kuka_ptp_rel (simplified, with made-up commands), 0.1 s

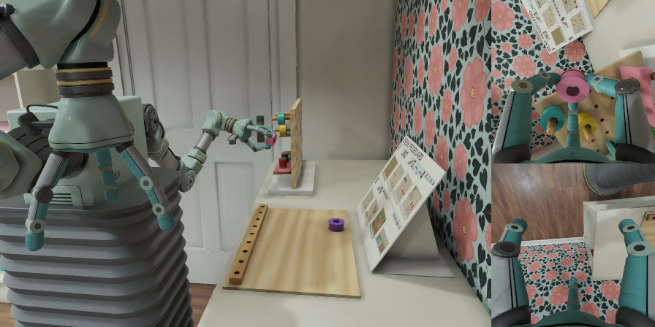R joints 142 77 -105 118 -128 156 104, 304 -409 351, 0 0 -100, 57 82 0, 142, tips 0 -82 147, 71 41 147, -71 41 147. L joints 0 41 69 100 122 -109 3, 375 610 233, 93 -22 -28, -30 -8 -95, 43, tips 0 29 146, 26 -15 146, -25 -15 146. Torso joints 398. Base. Camera 565 -808 530, -19 95 -26, 98 19 -5

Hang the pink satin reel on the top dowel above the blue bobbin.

L: PTP_REL {A1 1.92, A2 0.36, A3 2.54, A4 -3.27, A5 -0.35, A6 0.19, A7 -4.24}
L: GRIP(28.8)
